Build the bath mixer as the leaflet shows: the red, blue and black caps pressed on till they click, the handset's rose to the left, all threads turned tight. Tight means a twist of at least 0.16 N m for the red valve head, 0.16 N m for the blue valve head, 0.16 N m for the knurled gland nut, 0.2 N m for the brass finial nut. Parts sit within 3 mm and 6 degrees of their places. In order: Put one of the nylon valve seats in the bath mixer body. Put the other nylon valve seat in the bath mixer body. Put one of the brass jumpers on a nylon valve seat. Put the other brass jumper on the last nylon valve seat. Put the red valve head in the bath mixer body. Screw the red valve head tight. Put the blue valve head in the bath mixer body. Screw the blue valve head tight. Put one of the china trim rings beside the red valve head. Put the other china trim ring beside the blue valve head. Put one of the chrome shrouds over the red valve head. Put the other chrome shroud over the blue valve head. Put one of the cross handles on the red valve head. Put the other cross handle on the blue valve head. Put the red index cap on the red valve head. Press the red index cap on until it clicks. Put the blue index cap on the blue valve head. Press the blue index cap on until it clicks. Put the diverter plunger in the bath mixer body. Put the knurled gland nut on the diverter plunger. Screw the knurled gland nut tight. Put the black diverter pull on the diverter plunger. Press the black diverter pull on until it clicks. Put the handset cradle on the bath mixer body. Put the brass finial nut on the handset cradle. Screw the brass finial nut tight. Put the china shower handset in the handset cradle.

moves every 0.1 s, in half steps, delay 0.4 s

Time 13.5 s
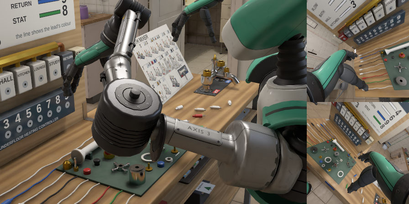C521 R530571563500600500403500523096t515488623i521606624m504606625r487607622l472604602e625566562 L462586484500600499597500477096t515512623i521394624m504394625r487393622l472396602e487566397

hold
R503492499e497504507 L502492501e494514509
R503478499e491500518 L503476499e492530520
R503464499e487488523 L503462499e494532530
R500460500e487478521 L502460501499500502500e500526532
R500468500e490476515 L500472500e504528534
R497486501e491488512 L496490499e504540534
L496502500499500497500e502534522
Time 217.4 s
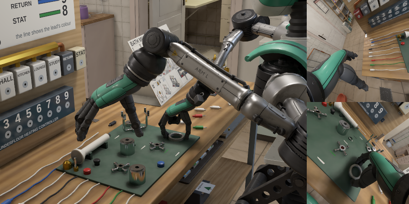C521 R517658573500600500403500524050t515512625i524578626m506577625r490541566l479540559e584575633 L475596447500600500600500498096t515512623i521394624m504394625r487393622l472396602e564580400

R502502501t501512499i499496500
R502490501t501513499i500495500m500493499r500500497l501500497
R500474500i500494499m500492498r500500497
R500446500l501501498
R500424500r500500497l500500498e514456501
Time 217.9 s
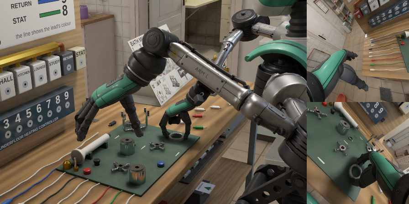C521 R517658573500600500403500524047t515514624i524576626m506577625r490540563l479540557e584575633 L475596447500600500600500498096t515512623i521394624m504394625r487393622l472396602e564580400

R500412500500502500500e517448500
R501408503t500513498r500501497l500500498e523452503
R505408515500502500500e535456505
R509412525501504498500
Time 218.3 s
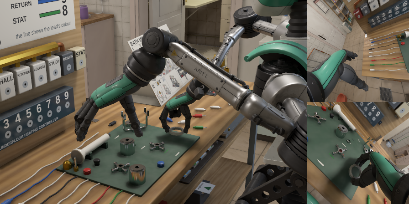C521 R517648573500600500403500524047t515514625i524575625m506576625r490540560l479540554e586570633 L475596447500600500600500498096t515512623i521394624m504394625r487393622l472396602e564580400

R514418540501508498500r499501499l500501499
R517428548500510500500
R516444541500508500500
R512462529501506498500r500501499l500501499
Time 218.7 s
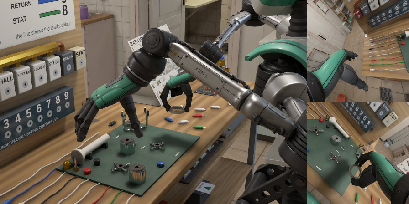C521 R518628576500600500404500526047t515514624i524575625m506576625r490541557l479540552e594560635 L475596447500600500600500498096t515512623i521394624m504394625r487393622l472396602e564579400

R505482515
hold
R500500500500500500500
hold
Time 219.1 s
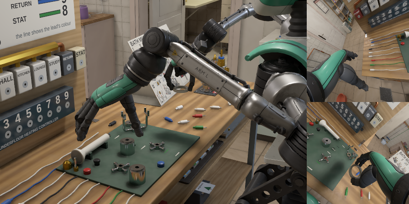C521 R522616584500600500405500532047t515514624i524575625m506576625r490542557l478541551e604557638 L475596447500600500600500498096t515512623i521394624m504394625r487393622l472396602e564579400

hold
hold
R506498517500504500500
R514498540500508500500e539506511
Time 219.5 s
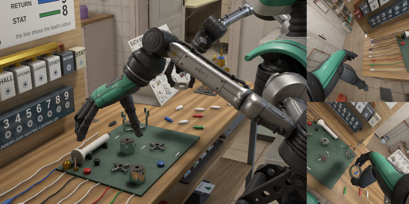C521 R522615585500600500405500532047t515514624i524575625m506576625r490543556l478542551e605557638 L475596447500600500600500498096t515512623i521394624m504394625r487393622l472396602e564579400

R526500564500512500500e561514516
R534500582500516500500e575524517
R536498594500518500500e581526513
R539500597500520500500
R539500597501520498500
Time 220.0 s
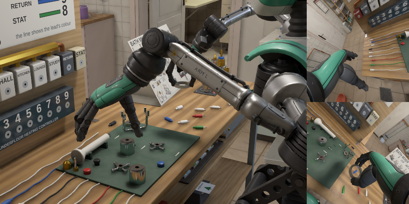C521 R524615590500600500407500536047t515514624i524575625m506576625r490543556l478542551e612559640 L475596447500600500600500498096t515512623i521394624m504394625r487393622l472396602e564580400

R538500599501520498500
R538498599501520498500
R540498600502520501500
R540500600502520501500
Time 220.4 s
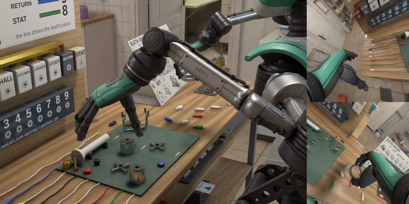C521 R533615613500600500414500550047t515514624i524575625m506576625r490543556l478542551e630566642 L475596447500600500600500498096t515512623i521394624m504394625r487393622l472396602e564580400

R539500597501520498500
R539498597501520498500
R538498599502520501500
R538500599502522501500
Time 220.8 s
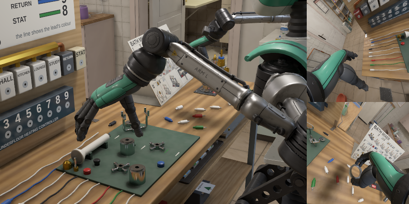C521 R540615632500600500421500561047t515514624i524575625m506576625r490543556l478542551e643574640 L475596447500600500600500498096t515512623i521394624m504394625r487393622l472396602e564580400

R539500597500520500500
R539498597500520500500
R538500599503520499500
R538500599503520499500
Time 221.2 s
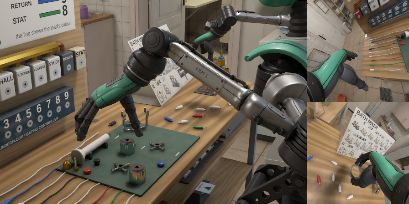C521 R549615656500600500432500574047t515514624i524575625m506576625r490543556l478542551e651578637 L475596447500600500600500498096t515512623i521394624m504394625r487393622l472396602e564580400

R539498597502520501500
R539498597500520500500
R539498597500520500500
R537498597503520499500
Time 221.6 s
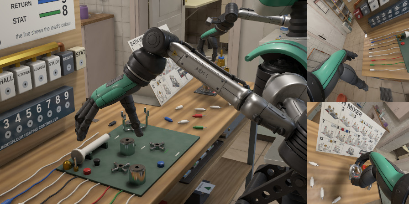C521 R557615675500600500442500582047t515514624i524575625m506576625r490543556l478542551e653579636 L475596447500600500600500498096t515512623i521394624m504394625r487393622l472396602e564580400

R537500597503520499500
R536498598502520501500
R538498599502520501500e468482511 Le502500501
R538498599502520501500e461478512
